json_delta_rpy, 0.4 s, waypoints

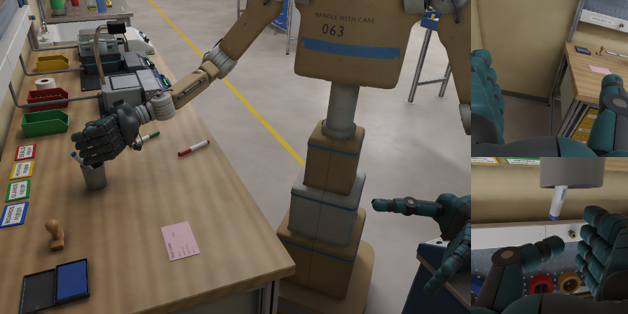R 608 -652 158, 82 -55 -17, 56 83 1, 25, tips 0 8 167, 43 59 185, 14 59 185, -14 59 185, -43 59 185. L 626 268 149, 73 -68 -7, -65 -72 22, 156, tips 0 97 180, 43 -93 183, 14 -93 183, -14 -93 183, -43 -93 183. Camera 1310 175 721, -77 -35 -54, -42 91 0

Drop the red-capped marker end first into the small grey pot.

{"right": {"position": {"x": -4.7, "y": 2.7, "z": 0.4}, "rotation": {"roll": 1.8, "pitch": -0.2, "yaw": 0.0}, "grip": 0.15, "thumb": {"thumb_x": 0.0, "thumb_y": 3.1, "thumb_z": -1.6}, "index": {"index_x": 0.0, "index_y": 1.8, "index_z": -1.7}, "middle": {"middle_x": 0.0, "middle_y": 1.8, "middle_z": -1.7}, "ring": {"ring_x": 0.0, "ring_y": 1.8, "ring_z": -1.7}, "little": {"little_x": 0.0, "little_y": 1.8, "little_z": -1.7}}, "left": {"position": {"x": 0.1, "y": 0.0, "z": -0.1}, "rotation": {"roll": 0.0, "pitch": -0.1, "yaw": 0.0}}}
